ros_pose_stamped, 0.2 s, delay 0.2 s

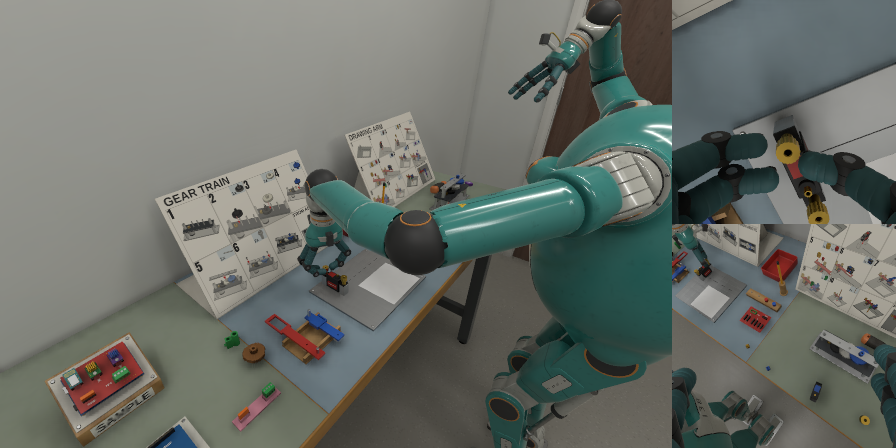R 287 -199 406, 45 44 -78, 61 -79 -9, 126, tips 0 -75 146, 12 74 147, -12 74 147. L 501 407 50, 0 -1 -100, -43 -90 1, 16, tips 0 18 130, 12 -19 131, -12 -10 128. Base. Camera 30 897 589, 57 -64 -51, -76 -65 -2
right_pose: {position: {x: 0.2868, y: -0.1992, z: 0.4061}, orientation: {x: -0.897, y: -0.289, z: -0.299, w: 0.148}}
right_gripper: {position: 0.1261}
right_thumb: {thumb_x: 0.0000, thumb_y: -0.0749, thumb_z: 0.1456}
right_index: {index_x: 0.0115, index_y: 0.0736, index_z: 0.1467}
right_middle: {middle_x: -0.0115, middle_y: 0.0736, middle_z: 0.1467}
left_pose: {position: {x: 0.5006, y: 0.4070, z: 0.0501}, orientation: {x: 0.975, y: -0.221, z: -0.001, w: 0.003}}
left_gripper: {position: 0.0156}
left_thumb: {thumb_x: 0.0000, thumb_y: 0.0181, thumb_z: 0.1295}
left_index: {index_x: 0.0115, index_y: -0.0189, index_z: 0.1311}
left_middle: {middle_x: -0.0115, middle_y: -0.0104, middle_z: 0.1284}
base: {forward: 0.0000, left: 0.0000, turn_left: 0.000}

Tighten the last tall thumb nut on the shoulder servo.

right_pose: {position: {x: 0.2866, y: -0.1989, z: 0.4063}, orientation: {x: -0.897, y: -0.289, z: -0.299, w: 0.148}}
left_pose: {position: {x: 0.5009, y: 0.4016, z: 0.0496}, orientation: {x: 0.969, y: 0.247, z: -0.001, w: 0.000}}
left_gripper: {position: 0.0178}
left_thumb: {thumb_x: 0.0000, thumb_y: 0.0185, thumb_z: 0.1295}
left_index: {index_x: 0.0115, index_y: -0.0165, index_z: 0.1310}
left_middle: {middle_x: -0.0115, middle_y: -0.0172, middle_z: 0.1305}
base: {forward: -0.0001, left: 0.0000, turn_left: 0.000}
